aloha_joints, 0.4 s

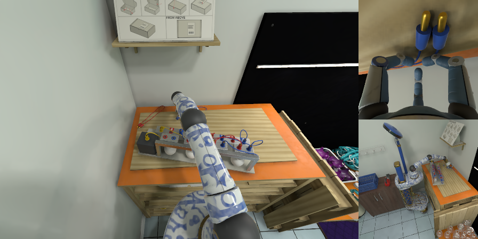R joints -14 70 -8 48 -21 38 -6, 800 60 885, 48 -24 -84, 77 58 27, 19, tips 0 -17 132, 15 9 132, -15 9 132. Torso joints 571. Base. Head -3 46. Camera 21 147 1597, 70 -4 -72, -5 -100 0
[-0.251, 1.215, -0.143, 0.845, -0.361, 0.670, -0.106, 0.13, 0.000, -0.017, 0.132, 0.015, 0.009, 0.132, -0.015, 0.009, 0.132, 0.571, 0.000, 0.000, 0.000, -0.052, 0.799]

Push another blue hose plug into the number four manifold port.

[-0.251, 1.228, -0.145, 0.838, -0.361, 0.665, -0.102, 0.13, 0.000, -0.017, 0.132, 0.015, 0.009, 0.132, -0.015, 0.009, 0.132, 0.571, 0.000, 0.000, 0.000, -0.052, 0.801]
